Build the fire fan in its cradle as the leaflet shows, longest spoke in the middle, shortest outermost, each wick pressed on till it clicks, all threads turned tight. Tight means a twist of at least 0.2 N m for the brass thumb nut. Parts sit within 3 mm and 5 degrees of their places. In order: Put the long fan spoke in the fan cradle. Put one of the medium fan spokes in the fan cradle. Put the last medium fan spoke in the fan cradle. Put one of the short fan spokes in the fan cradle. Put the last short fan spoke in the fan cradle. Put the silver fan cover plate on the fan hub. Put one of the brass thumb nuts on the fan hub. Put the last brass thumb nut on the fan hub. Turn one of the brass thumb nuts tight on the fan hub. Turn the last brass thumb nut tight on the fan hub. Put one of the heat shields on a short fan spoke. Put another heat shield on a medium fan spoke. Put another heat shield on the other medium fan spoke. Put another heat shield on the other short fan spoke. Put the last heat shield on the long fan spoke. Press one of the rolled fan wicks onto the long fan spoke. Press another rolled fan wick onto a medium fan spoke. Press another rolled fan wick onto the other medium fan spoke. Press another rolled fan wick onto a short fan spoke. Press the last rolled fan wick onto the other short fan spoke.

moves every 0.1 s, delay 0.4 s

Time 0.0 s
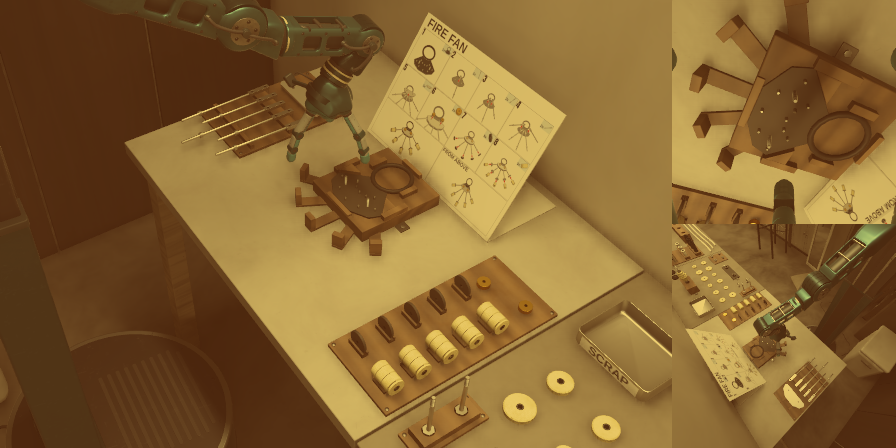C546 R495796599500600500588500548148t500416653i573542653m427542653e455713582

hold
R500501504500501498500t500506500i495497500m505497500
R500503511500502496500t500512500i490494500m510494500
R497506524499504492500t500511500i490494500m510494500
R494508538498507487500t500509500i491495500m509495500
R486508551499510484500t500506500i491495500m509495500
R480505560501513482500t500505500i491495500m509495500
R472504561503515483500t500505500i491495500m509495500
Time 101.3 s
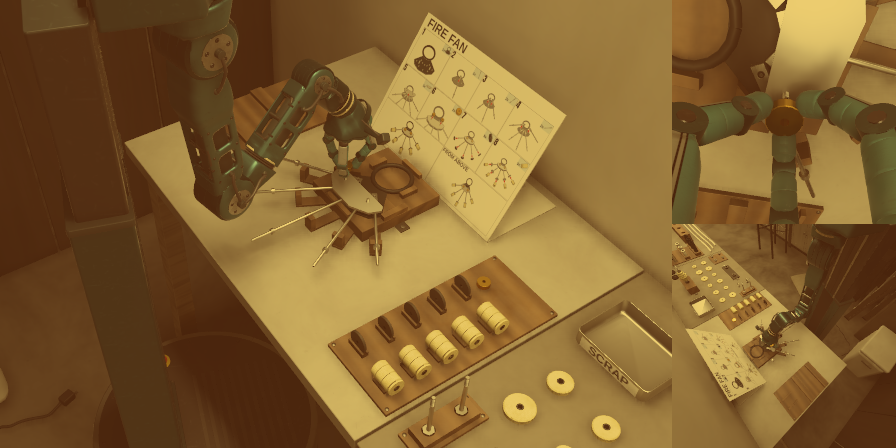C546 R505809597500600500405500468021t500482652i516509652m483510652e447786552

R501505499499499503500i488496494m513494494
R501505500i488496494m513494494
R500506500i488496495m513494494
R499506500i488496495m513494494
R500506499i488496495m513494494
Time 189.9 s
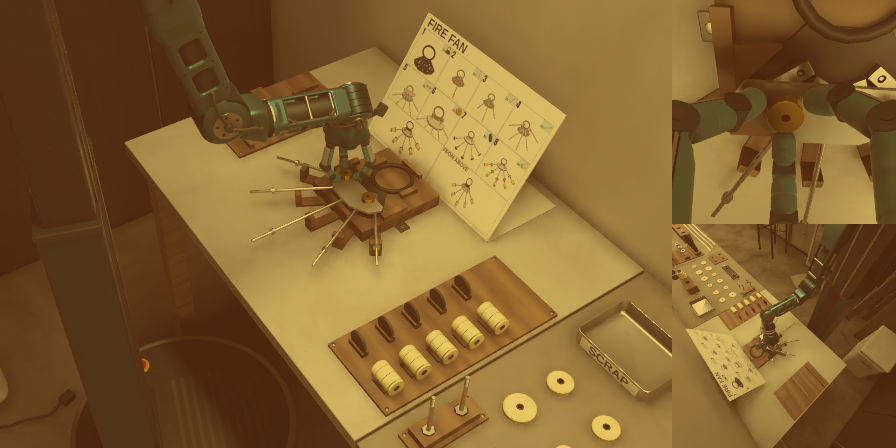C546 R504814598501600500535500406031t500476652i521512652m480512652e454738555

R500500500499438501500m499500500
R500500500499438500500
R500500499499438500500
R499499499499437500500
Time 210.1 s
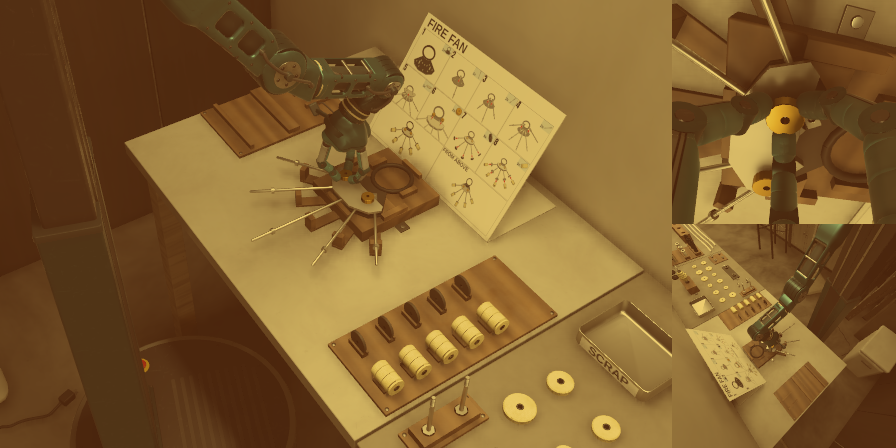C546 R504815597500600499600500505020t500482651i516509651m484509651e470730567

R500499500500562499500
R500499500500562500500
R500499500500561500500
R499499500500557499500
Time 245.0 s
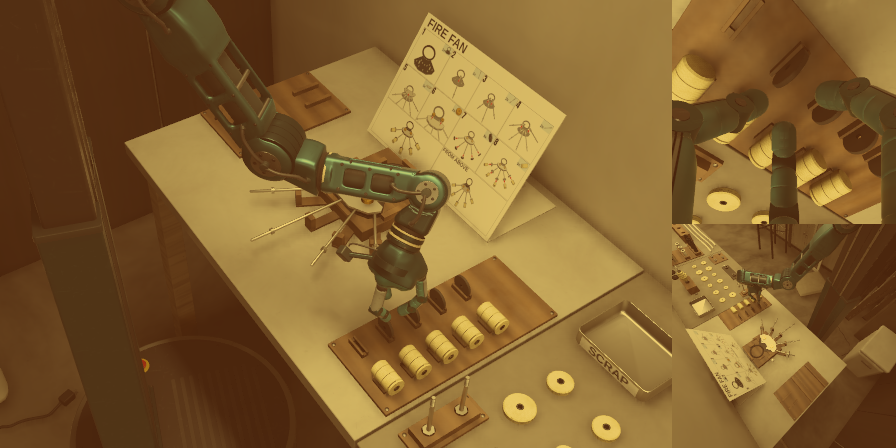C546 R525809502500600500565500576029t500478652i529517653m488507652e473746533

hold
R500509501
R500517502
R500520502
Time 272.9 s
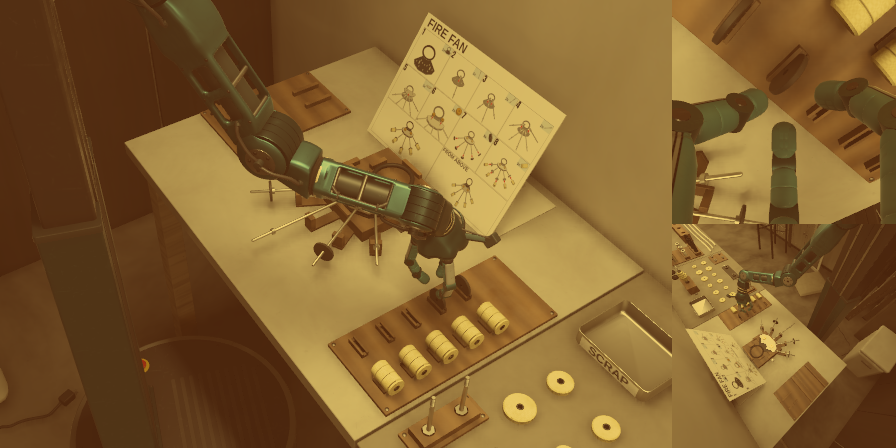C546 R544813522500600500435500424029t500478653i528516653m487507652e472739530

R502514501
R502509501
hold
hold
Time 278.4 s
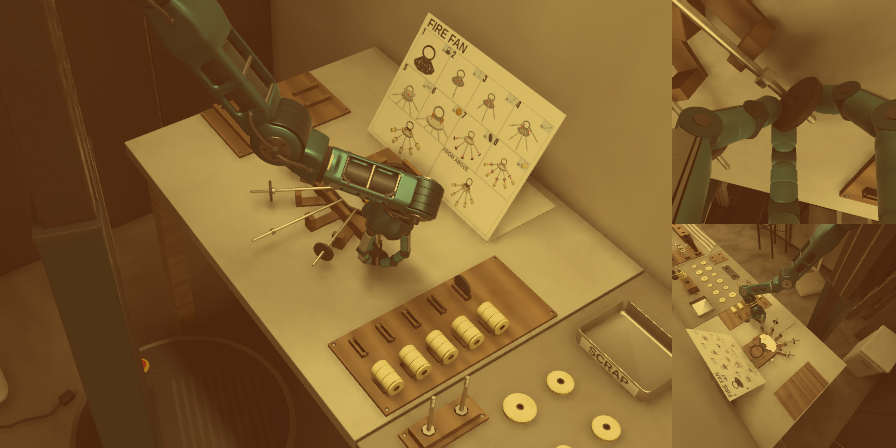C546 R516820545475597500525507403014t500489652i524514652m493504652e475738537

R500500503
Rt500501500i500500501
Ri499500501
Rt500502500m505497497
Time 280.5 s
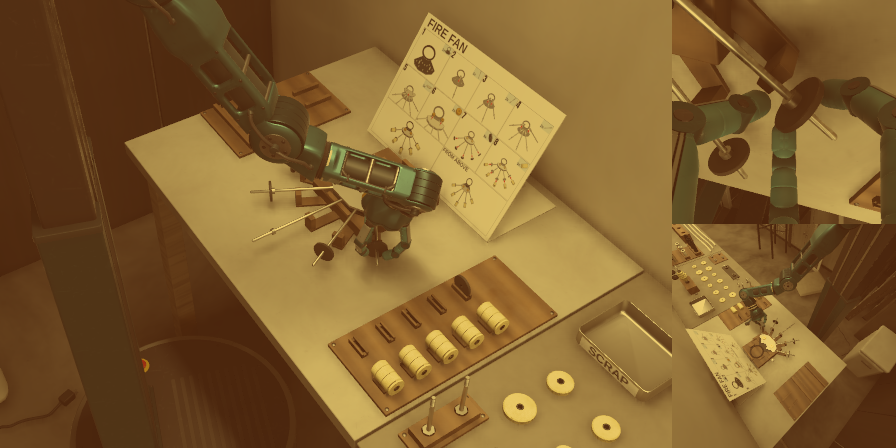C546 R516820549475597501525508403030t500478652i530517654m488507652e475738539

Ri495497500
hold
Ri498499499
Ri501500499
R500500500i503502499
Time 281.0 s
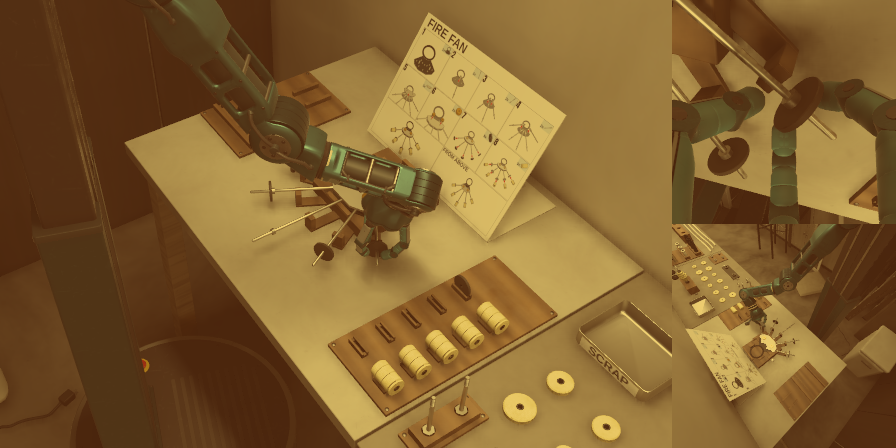C546 R516820549475597501525508403028t500476653i526515654m488507653e475738539

R500499499i504502499
R502494498i504503499
R504485498500500499500i502501500
R509476497499502496500t500501500
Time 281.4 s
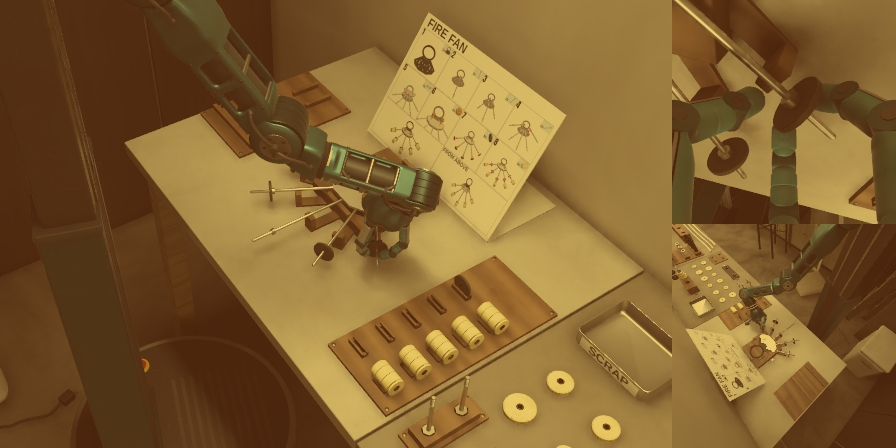C546 R516820549475597501525508403028t500476653i525515653m489507653e475738539

R516471495496508494500t500502500m499500500
R527473491494517491500
R538481485491527488500
R546490481490535486500
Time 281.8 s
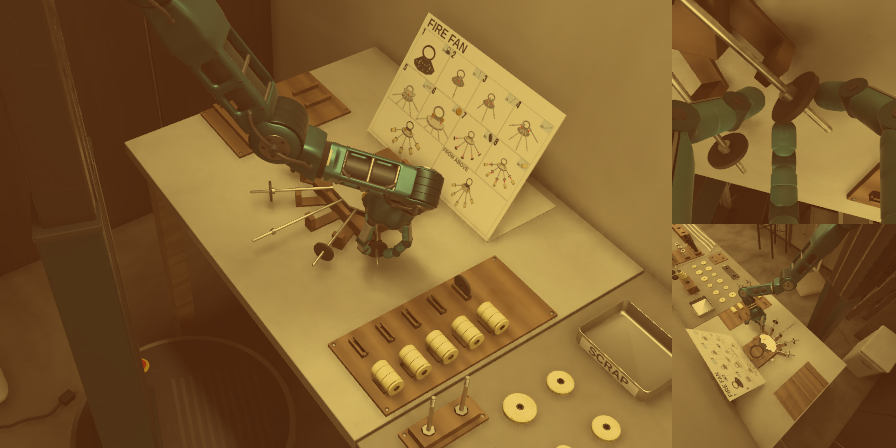C546 R518815548476597501525507403030t500476653i529516653m489506652e473740539

R550496479490539484500
R551500478492540483500
R547504479494538483500i500500499
R538508482495531485500
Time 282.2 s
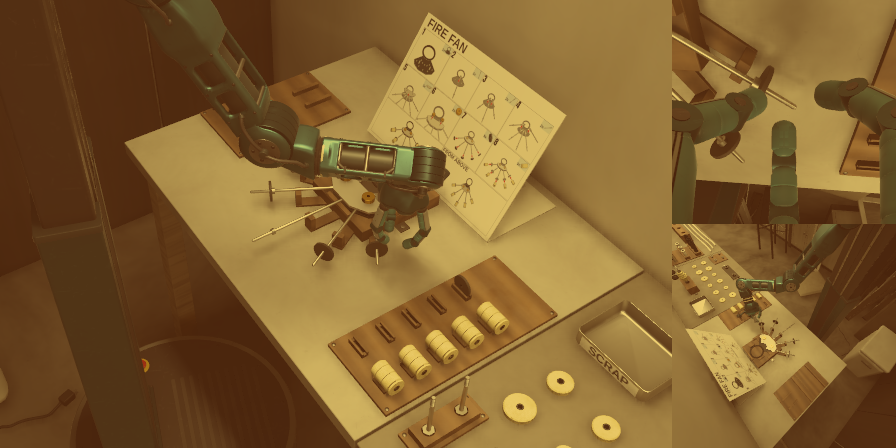C546 R533806543492600495490494401029t500478653i528516653m488507652e471741538

R523513489497519490500t500501500
R511515495498508494500
R503510499
hold
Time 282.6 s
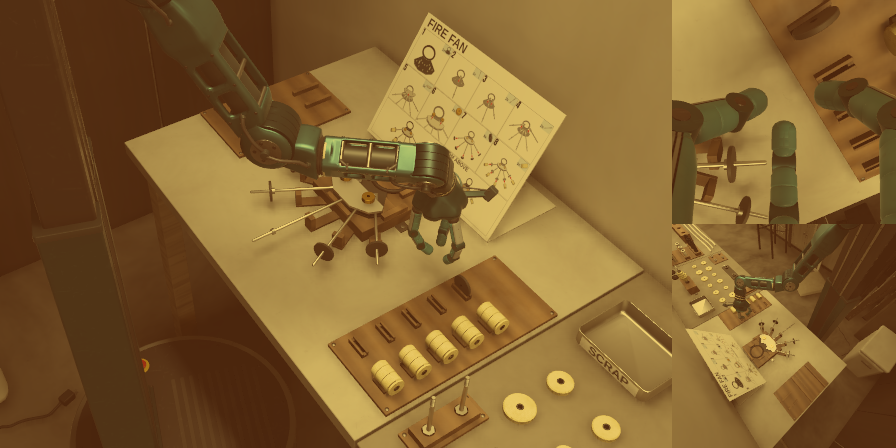C546 R552807534508599486440493420029t500478653i528516652m488507653e472740538

R500500500
R500500500500500500500
hold
R500504499500501500500
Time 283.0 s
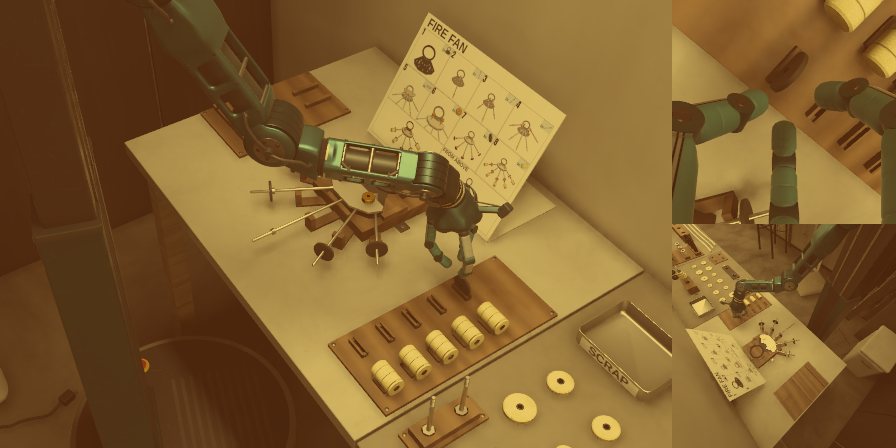C546 R555811532512598483434495425028t500479653i528516652m488507653e472740538

R501512498
R502518497500501500500
R503519497
R503518497
R504516498
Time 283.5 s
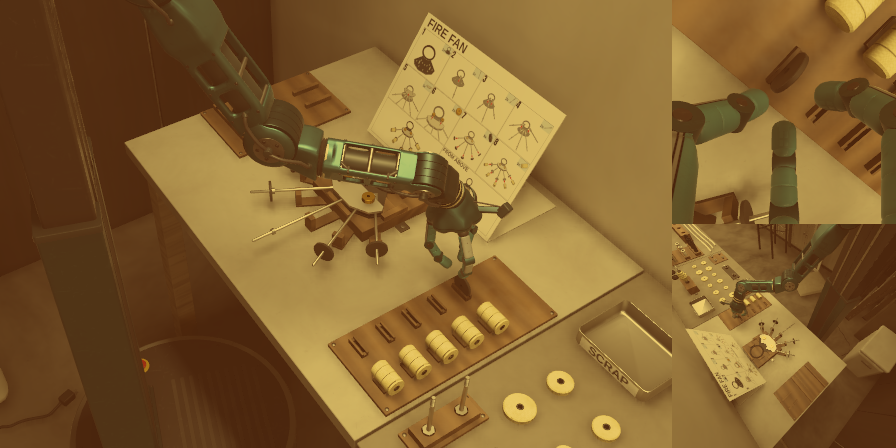C546 R555813532512598483433495426028t500479653i528516652m488507653e473739538

R503512499
R502506500
hold
hold
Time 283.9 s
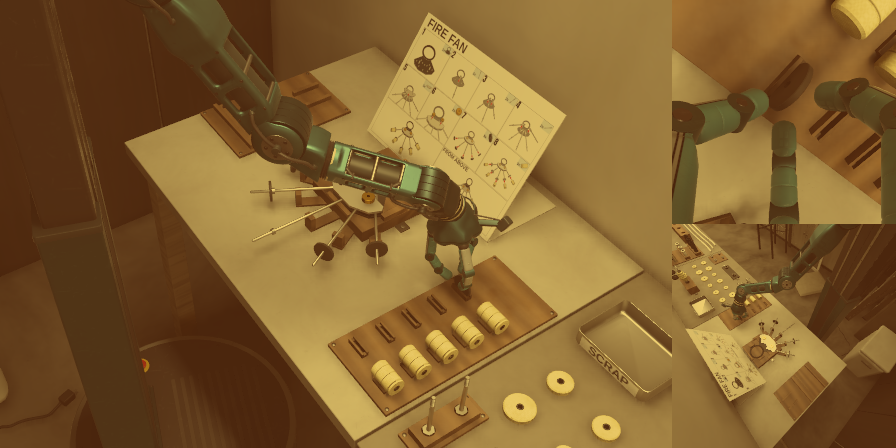C546 R556820531511598483433495426028t500479653i528516652m488507653e478736537

Rt500506500i496497500m504498500
Rt500505501m504497499
Rt500505501m505497499
Rt500506499m504498498
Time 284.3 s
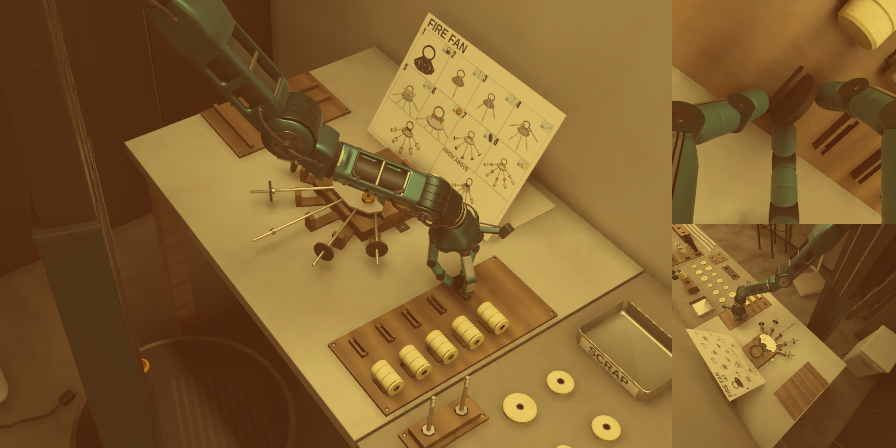C546 R557822531512598483433495426028t500479653i528516652m488507653e480735537

Rt500506499m503498499
Rt500505499
Rt500507498m503498499
Rt500509497m505497499
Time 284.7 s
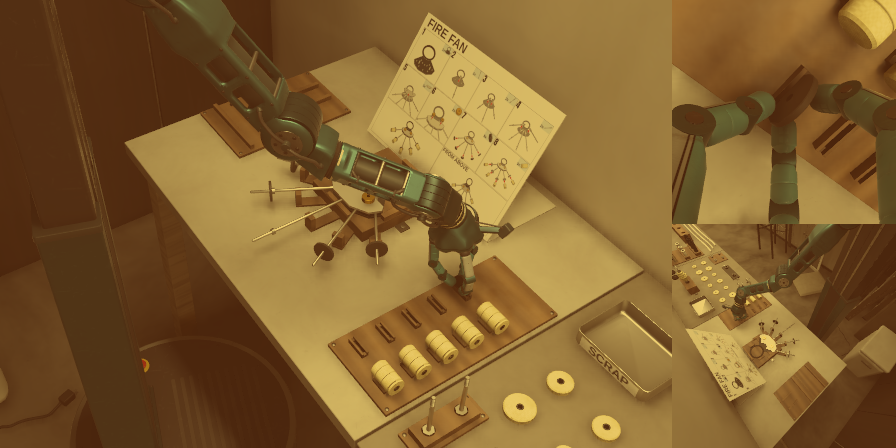C546 R557822531512598483433495426017t500486653i524514652m493504652e480735537

Rt500511496m506497498
Rt500511495m507496497
Rt500512494i499499501m507496496
Ri498499501
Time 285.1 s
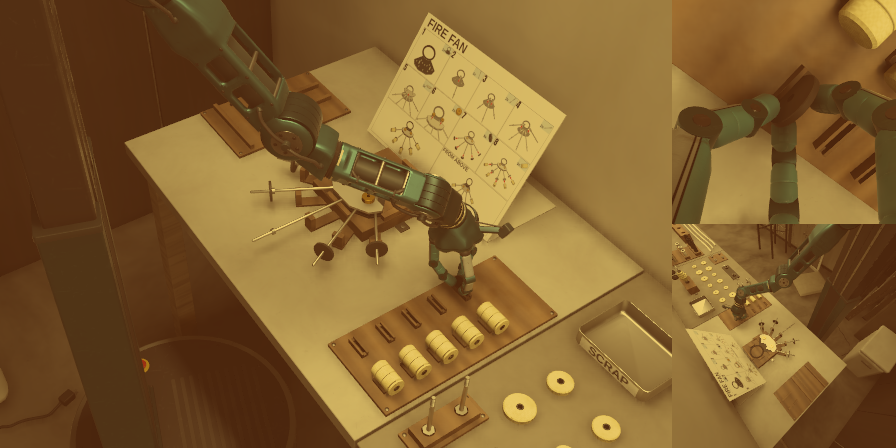C546 R557822531512598483433495426015t500488654i524514652m493504653e480735537

R500499500
R498489502
R493478506501500500500
R480472511503500501500
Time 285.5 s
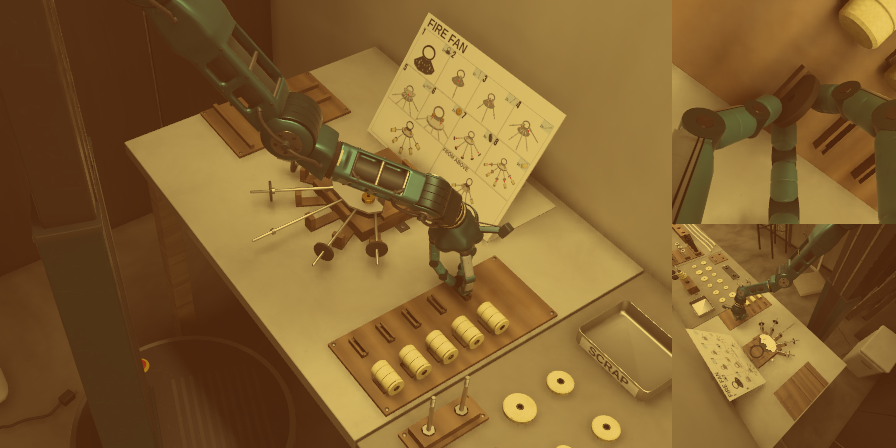C546 R557822531512598483433495426015t500489653i524514653m493504653e480735537

R466472515504500503500
R456473517506500505500
R452475519507500506500
R449476520507500506500
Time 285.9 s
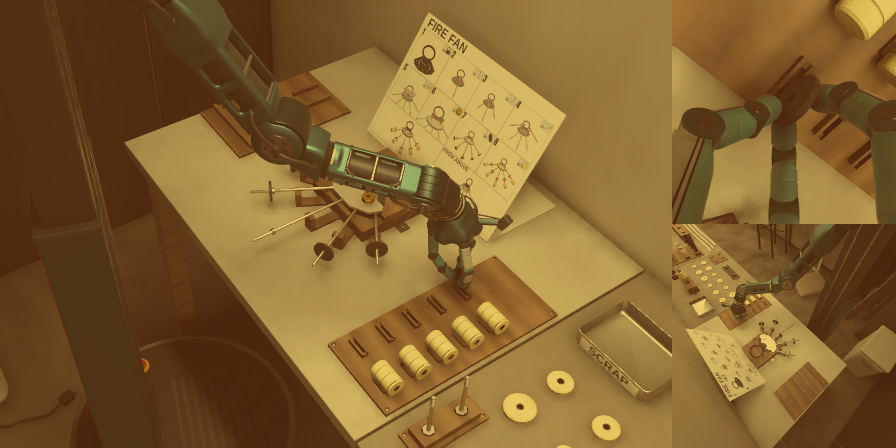C546 R552813534511598486433497426014t500489653i524514653m493504653e472740538

R447477521508500506500
R445477521508500506500
R445477521508500507500
R444476522508500507500
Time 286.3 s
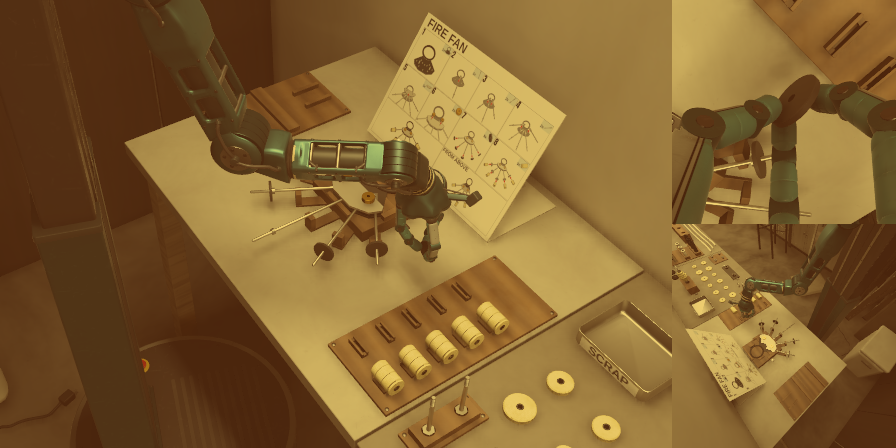C546 R532803542505600495433499425014t500489653i523514653m493504653e454748541

R444477522509500507500
R444477522509500507500
R446477521508500506500
R452480519507500506500
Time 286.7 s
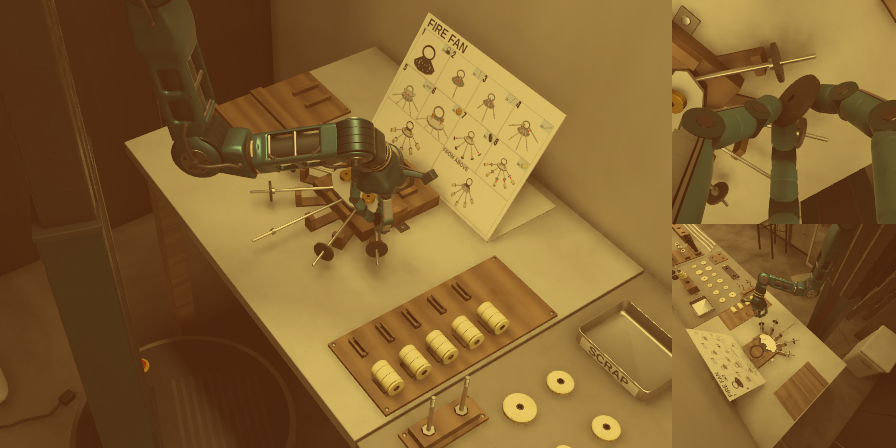C546 R512794550498600505433502425014t500489653i523514653m493504653e438751543

R460484516506500505500
R474489511505499504500
R485494506
R494498502
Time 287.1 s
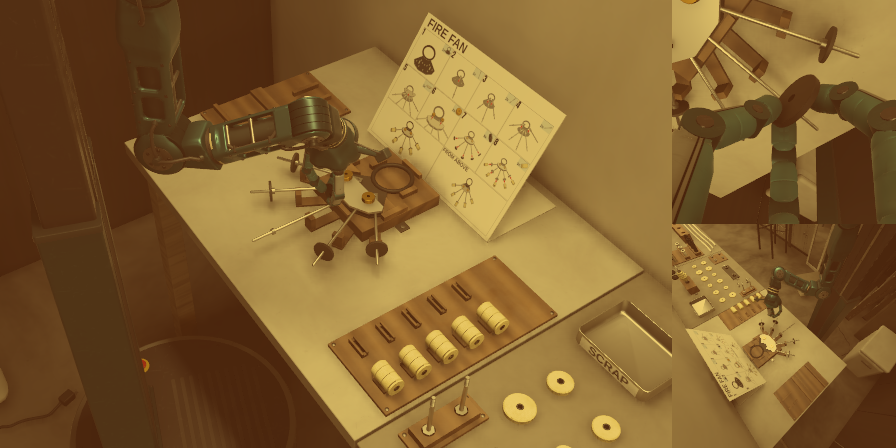C546 R488784560490598516433505426014t500489653i523514653m493504653e422751546

hold
hold
B496500500
B484500500
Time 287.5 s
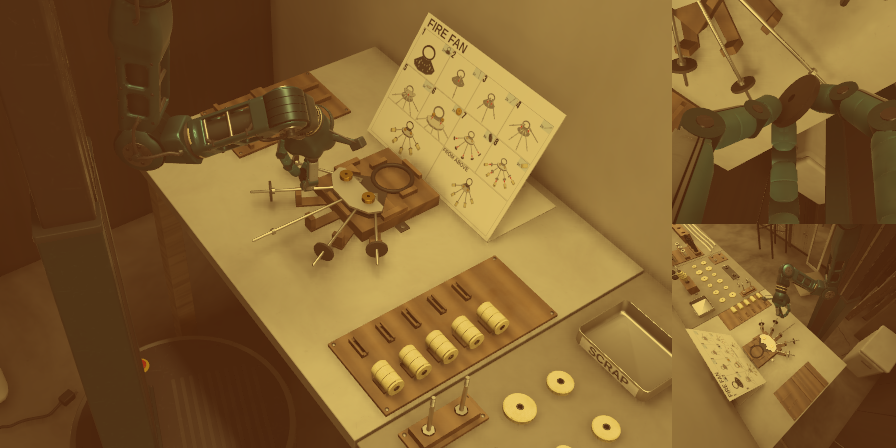C546 R482782562487597519433506426014t500489653i523514653m493504653e416750547

B468500500
B454500500
B447500500
B448500500
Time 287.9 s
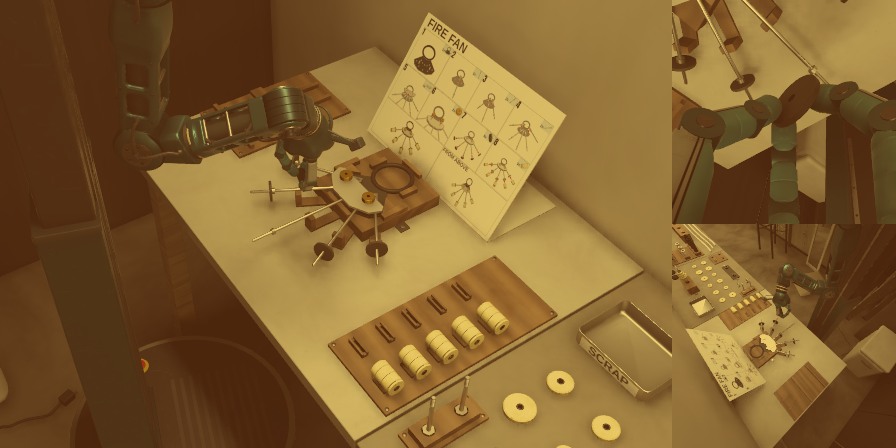C546 R480782561486597519433505426014t500489653i523514653m493504653e414750546

R499499500 B456500500
B470500500
hold
R506502502500500501500
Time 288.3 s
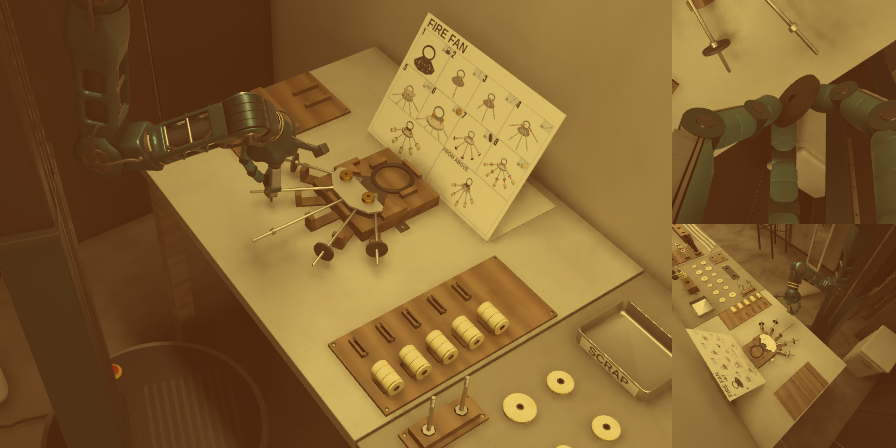C546 R460782556487597520434506426014t500489653i523514653m493504653e395750541

hold
hold
hold
hold
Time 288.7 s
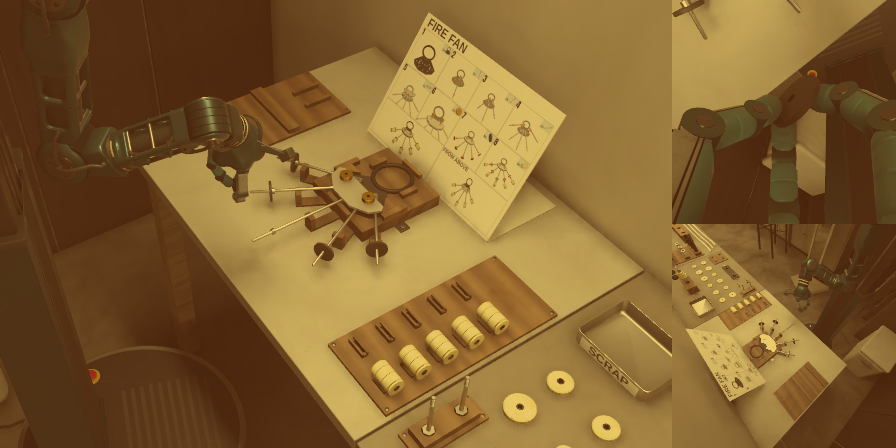C546 R454782554487597520433506426014t500489653i523514653m493504653e388750538

hold
hold
hold
hold
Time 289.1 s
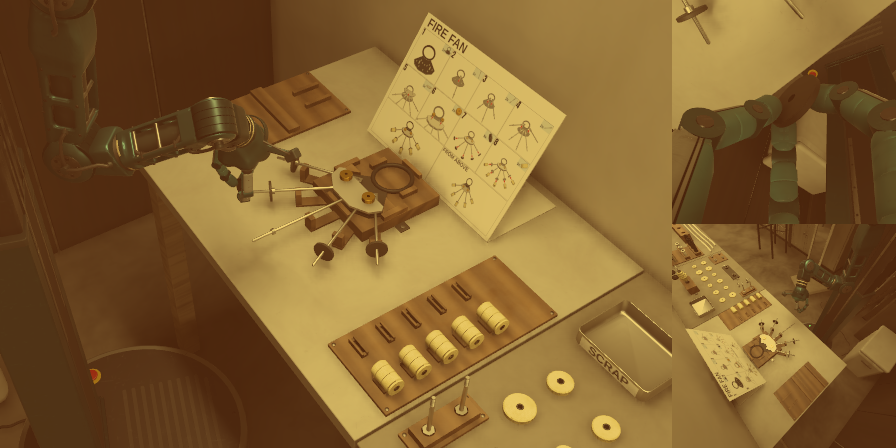C546 R453782554487597520433506426014t500489653i523514653m493504653e388750538

hold
R499502500
R499509500e500509500
R500518500e500518500
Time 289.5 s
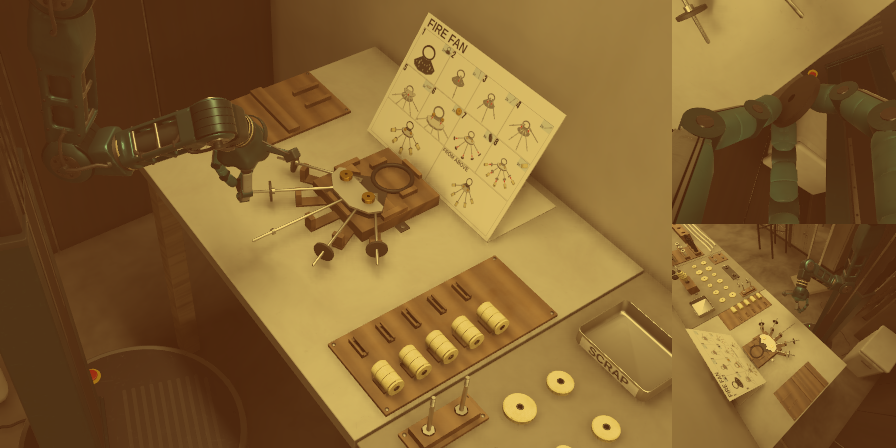C546 R454782554487597520433506426014t500489653i523514653m493504653e388750538

R500525500e499523500
R501526500e499522500
R500525500e499522500
R500522500e500522500
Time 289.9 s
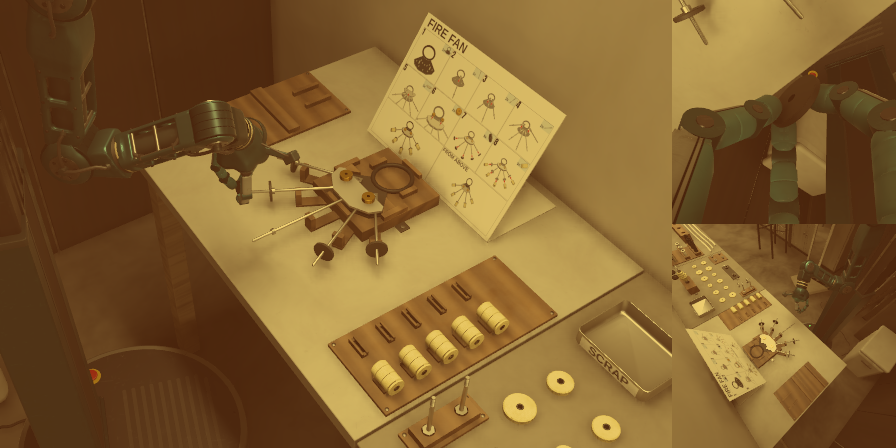C546 R453786554487597520433506426014t500489653i523514653m493504653e388753538

R500519500e501522500
R500513500e502520500
R500505500
hold
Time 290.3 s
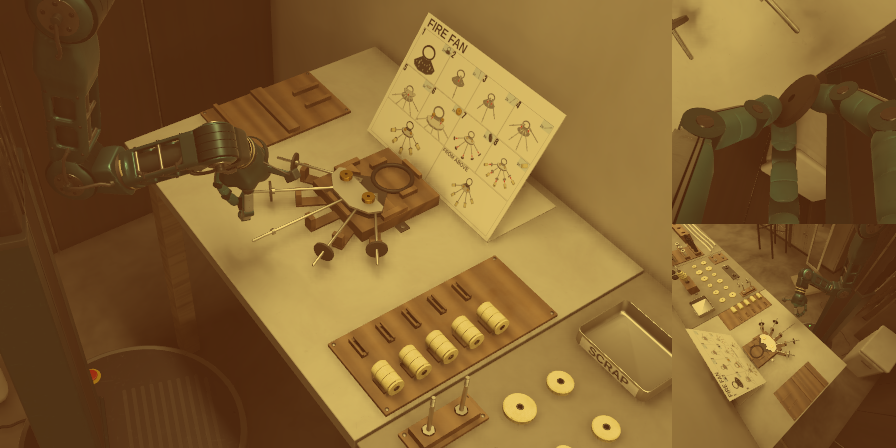C546 R454797554487597520433506426014t500489653i523514653m493504653e388763539

hold
hold
hold
R500512500
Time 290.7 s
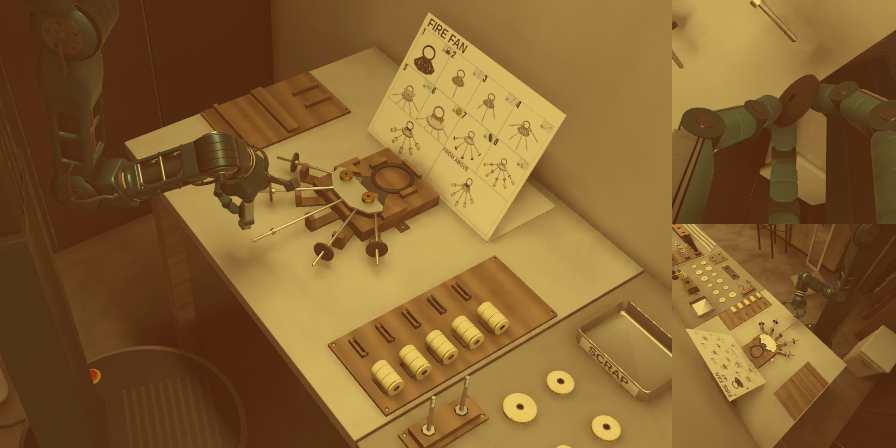C546 R454799554487597520433506426014t500489653i523514653m493504653e388768538

R500524500
R499535500
R499539499500501500500
R500534499
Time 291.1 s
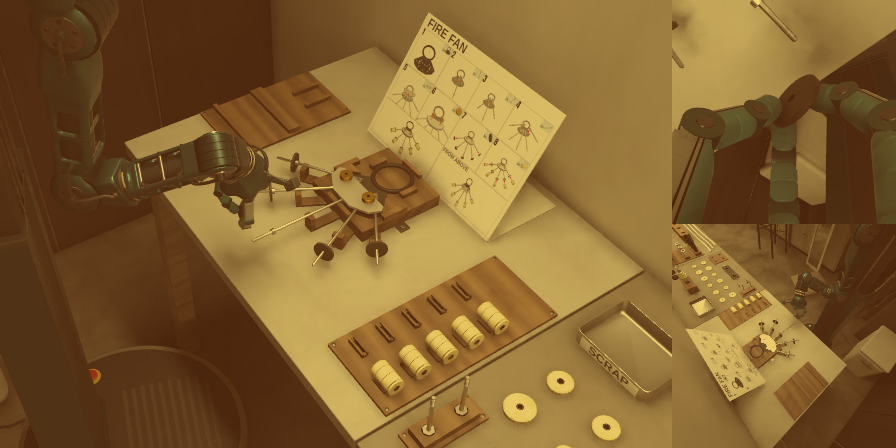C546 R454801554487597520433506426014t500489653i523514653m493504653e388767539

R500525500
R500513500
R500505500
hold
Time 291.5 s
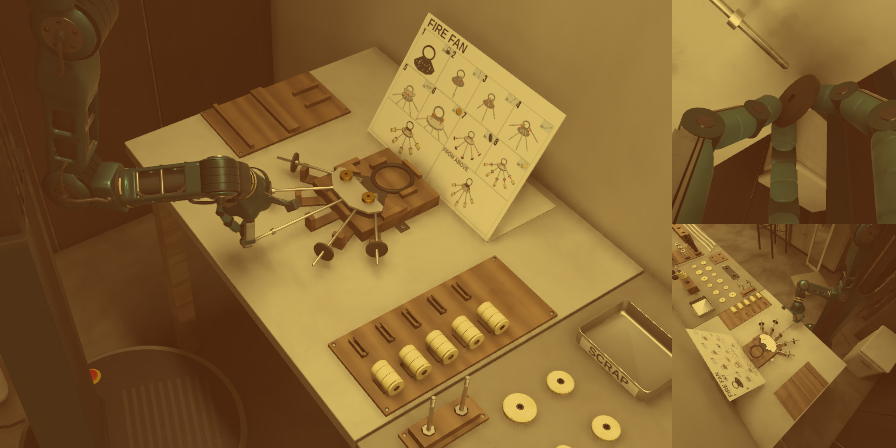C546 R453815554486597520433506426014t500489653i523514653m493504653e384767539

hold
R502499501500499499500
R504499503
R505499503501499499500
R505500503
